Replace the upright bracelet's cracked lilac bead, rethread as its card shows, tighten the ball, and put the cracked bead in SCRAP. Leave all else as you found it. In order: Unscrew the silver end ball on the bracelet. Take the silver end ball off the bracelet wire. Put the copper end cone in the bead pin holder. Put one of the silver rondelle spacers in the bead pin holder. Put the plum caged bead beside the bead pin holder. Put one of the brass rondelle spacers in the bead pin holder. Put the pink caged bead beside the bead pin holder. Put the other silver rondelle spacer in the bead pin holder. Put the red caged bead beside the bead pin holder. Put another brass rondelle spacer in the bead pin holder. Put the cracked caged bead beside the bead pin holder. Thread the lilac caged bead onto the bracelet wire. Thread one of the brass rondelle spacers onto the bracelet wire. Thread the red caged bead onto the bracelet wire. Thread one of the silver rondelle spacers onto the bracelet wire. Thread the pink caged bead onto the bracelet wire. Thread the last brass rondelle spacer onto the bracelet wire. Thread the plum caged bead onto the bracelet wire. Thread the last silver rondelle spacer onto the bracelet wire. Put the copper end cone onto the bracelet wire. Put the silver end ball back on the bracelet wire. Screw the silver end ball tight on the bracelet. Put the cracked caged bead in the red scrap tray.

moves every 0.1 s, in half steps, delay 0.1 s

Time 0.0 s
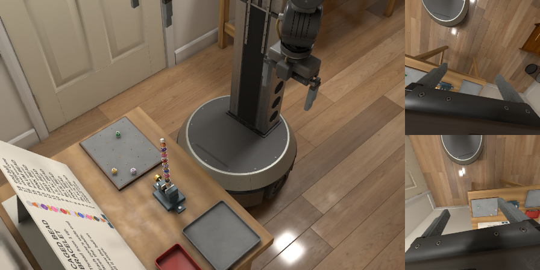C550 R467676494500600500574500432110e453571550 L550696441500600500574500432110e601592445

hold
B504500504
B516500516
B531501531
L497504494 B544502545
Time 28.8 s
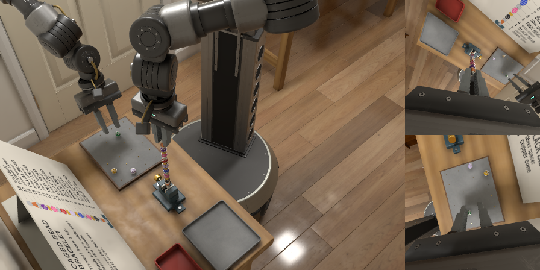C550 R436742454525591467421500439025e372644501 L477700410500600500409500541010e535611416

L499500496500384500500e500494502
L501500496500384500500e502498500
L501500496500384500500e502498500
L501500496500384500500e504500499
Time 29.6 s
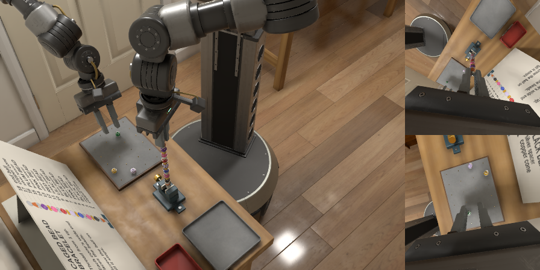C550 R436742454525591467421500439025e372644501 L477700410500600501467500406010e534611417

L502500498500384500500e500498500
L502500498500392500500e500498500
L502500498500408500500
L502500498500442500500
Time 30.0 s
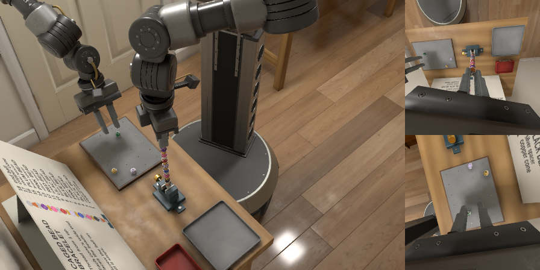C550 R436742454525591467421500439025e372644501 L477700410500600500546500411010e535611417

hold
hold
hold
L502500500500500500514
hold
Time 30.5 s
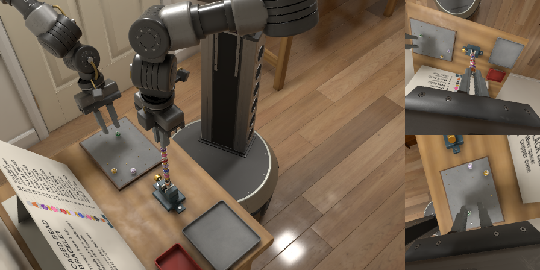C550 R436742454525591467421500439025e372644501 L477700410500600500567501425010e535612416

hold
hold
hold
hold
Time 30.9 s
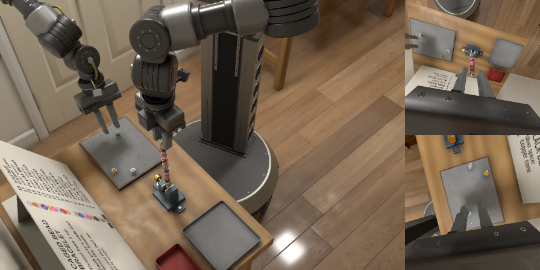C550 R436742454525591468421500439025e372644501 L477700410500600500567501426024e535612416

L498500500500520500500
L498500500500556500500
L500500500500588500500e495476509
L502498500500606500500
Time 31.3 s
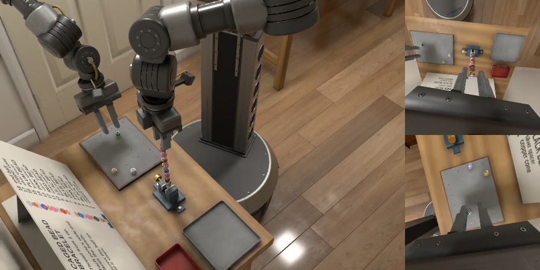C550 R436742454525591468421500439025e372644501 L477701410500600501546501411024e535611416

L502498500498614500500
L500500502498616502500
L500500500500618502500e492472513
L500500500500616500500
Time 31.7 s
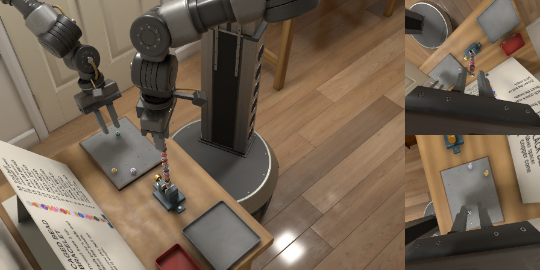C550 R436742454525591467421500439025e372644501 L477701410500600500468500405024e534606418

L500498500498616500500
L500498502500616500500
L500498500500616500500e497488508
L500500498500616502500e502500500
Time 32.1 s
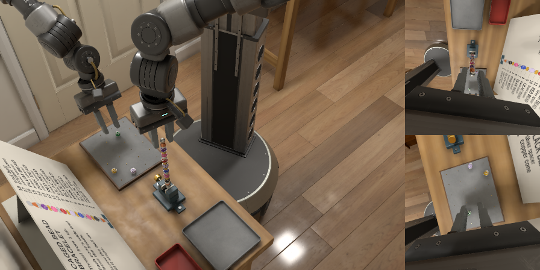C550 R436742454525591467421500439025e372644501 L477700410500600501408500460024e531601421

L500500500500616502500e502502498
L500500500500616502500e502502498
L500500500498616500500
L500500500498616500500e500500500
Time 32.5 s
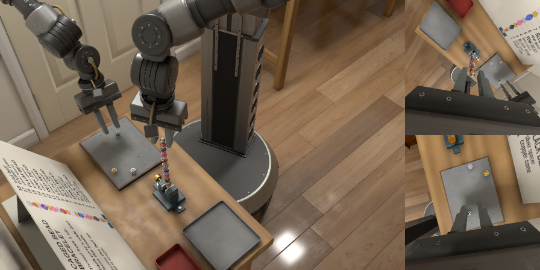C550 R436742454525591468421500439025e372644501 L477701410499600501409499541024e532601421

L500498502500616500500
L502500500500616502500e500502498
L502500498500618502500e505504497
L502500500500616500500e502504498
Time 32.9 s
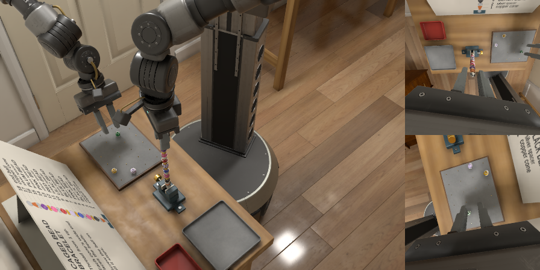C550 R436742454525591467421500439025e372644501 L477700410500600500469500595024e531600422

L500500500500616500500e500502500
L498498502500616502500e500500500
L500500502500616502500e500500498
L500500500498616500500e500502498
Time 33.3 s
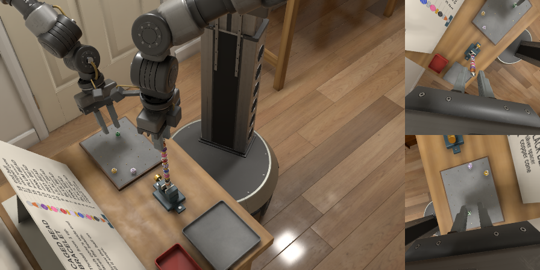C550 R436742454525591467421500439025e372644501 L477700410499600501549500587024e532601422

L502500498498612500500
L500500500500602500500
L500498500500578500500
L500500502500538500500
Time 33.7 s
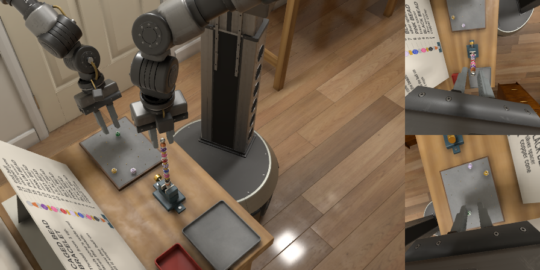C550 R436742454525591468421500439025e372644501 L477700410500600501595500530024e531599422

hold
hold
L500500500500500500475
hold
